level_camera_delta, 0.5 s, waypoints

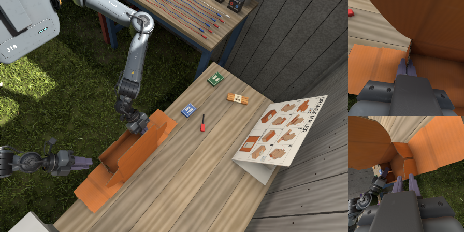R -257 914 227, 74 65 16, -54 73 -43, 19. L -14 984 375, 55 70 -46, -63 -1 -78, 6. Base. Camera 1025, 9 89 45, 99 -10 0

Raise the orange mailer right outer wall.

R472571506531539435506 L498507503500500499494 B500500500
